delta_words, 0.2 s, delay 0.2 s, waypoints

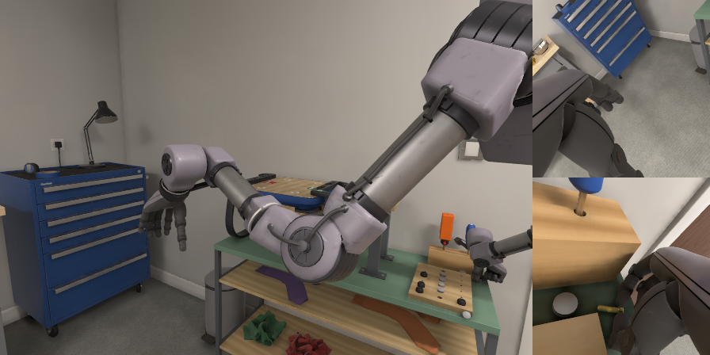R 828 567 1020, -8 99 13, 96 4 28, 0, tips 15 35 108, 22 56 109, 5 44 70, -11 40 62, -27 38 57. L -223 269 667, 0 100 0, 66 0 -75, 96, tips 15 12 123, 26 -105 124, 5 -106 125, -16 -106 122, -40 -102 103. Base. Camera 1263, 0 17 99, 100 -2 0

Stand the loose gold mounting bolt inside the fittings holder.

R up 14 open 1t501502499i500498499m500500498r500501497l500501499 L right 0 B501500500
